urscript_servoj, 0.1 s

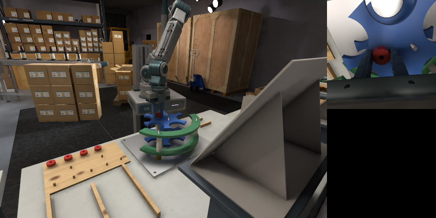R joints -41 28 -62 136 43 38 117, 394 -73 152, 0 0 -100, -15 99 0, 31. Torso joints 561. Base. Camera 1098 -338 470, -86 36 -36, 38 93 2
servoj([-0.7157, 0.4968, -1.0800, 2.3663, 0.7532, 0.6670, 2.0491])
rq_move(183)
set_torso([0.561])
set_base([0.000, 0.000, 0.0000])

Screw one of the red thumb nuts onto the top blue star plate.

servoj([-0.7390, 0.5246, -1.1145, 2.3695, 0.7965, 0.6846, 2.1469])
rq_move(254)
set_base([0.000, 0.000, 0.0001])
